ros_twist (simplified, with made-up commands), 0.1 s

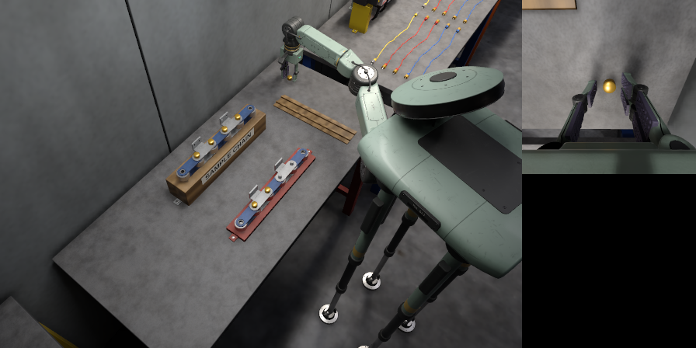R 880 -142 22, 0 0 -100, 95 30 0, 40. Base. Camera -203 782 1259, 47 -33 -81, -58 -82 0

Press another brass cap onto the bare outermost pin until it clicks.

twist: {linear: {x: 0.000, y: 0.000, z: 0.000}, angular: {x: 0.00, y: 0.00, z: 0.00}}
gripper: {position: 0.000}
cmd_vel: {linear: {x: 0.000, y: 0.000}, angular: {z: 0.00}}
